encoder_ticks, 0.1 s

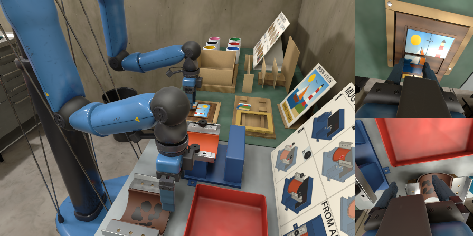R joints 17 3 111 0 -114 -17, 423 -321 76, 0 0 -100, 0 -100 0, 94. L joints -4 -9 116 0 -107 1, 372 196 32, 0 0 -100, -5 -100 0, 51. Torso joints 699. Base. Camera 531 -711 521, -20 83 -52, 98 22 -3
2243,2079,3316,2048,748,1853,94,2005,1943,3368,2051,832,2061,51,699,0,0,2048

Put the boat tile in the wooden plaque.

2243,2080,3316,2048,748,1853,94,2006,1947,3361,2051,835,2059,48,699,0,0,2048
